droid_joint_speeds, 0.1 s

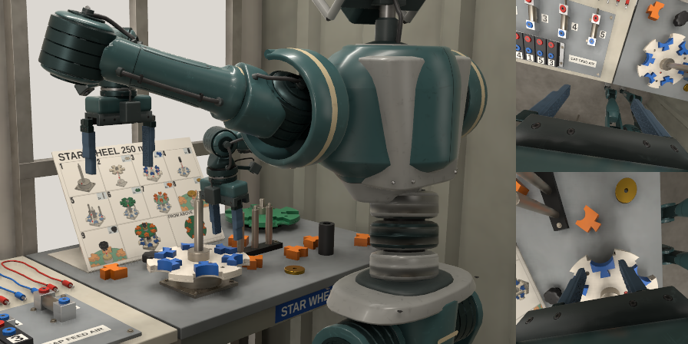R joints 77 14 -93 84 -105 88 160, 465 -36 107, 1 -11 -99, -100 -2 -1, 59. L joints 133 66 -123 118 -72 89 -133, 378 300 311, 0 0 -100, 1 -100 0, 110. Torso joints 494. Base. Camera -675 995 527, 70 -69 -18, -70 -71 1

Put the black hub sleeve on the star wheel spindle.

[0.25, 0.61, 0.00, 0.59, 0.22, 0.02, -0.04, 0.54, 0.00, -0.01, 0.00, 0.00, 0.01, 0.00, 0.01, 0.00, -0.001, 0.000, 0.000, 0.00]
